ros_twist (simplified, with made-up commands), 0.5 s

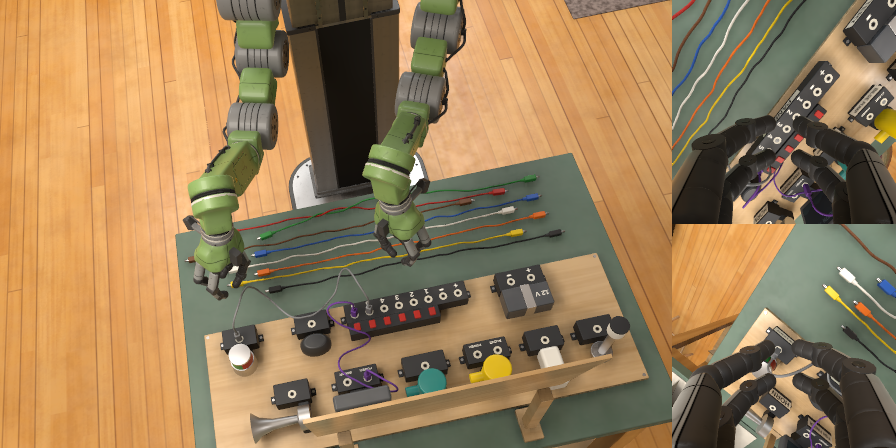R 551 -368 183, 17 -16 -97, -63 74 -23, 15, tips 18 -16 147, 18 15 146, -18 16 147, -18 -16 147. L 561 0 182, 15 8 -98, 79 60 17, 15, tips 18 15 147, 18 -16 147, -18 -16 146, -18 15 146. Base. Camera 1219 -164 1496, -49 3 -87, 19 98 -8

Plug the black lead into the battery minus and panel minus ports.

right_twist: {linear: {x: -0.021, y: 0.104, z: 0.023}, angular: {x: -0.36, y: 0.25, z: 0.42}}
right_gripper: {position: 0.015}
right_thumb: {thumb_x: 0.000, thumb_y: 0.000, thumb_z: 0.000}
right_index: {index_x: 0.000, index_y: 0.000, index_z: 0.000}
right_middle: {middle_x: 0.000, middle_y: 0.000, middle_z: 0.000}
right_ring: {ring_x: 0.000, ring_y: 0.000, ring_z: 0.000}
left_twist: {linear: {x: -0.027, y: 0.239, z: 0.019}, angular: {x: 0.37, y: 0.17, z: -0.34}}
left_gripper: {position: 0.015}
left_thumb: {thumb_x: 0.000, thumb_y: 0.000, thumb_z: 0.000}
left_index: {index_x: 0.000, index_y: 0.000, index_z: 0.000}
left_middle: {middle_x: 0.000, middle_y: 0.000, middle_z: 0.000}
left_ring: {ring_x: 0.000, ring_y: 0.000, ring_z: 0.000}
cmd_vel: {linear: {x: 0.000, y: 0.000}, angular: {z: 0.000}}
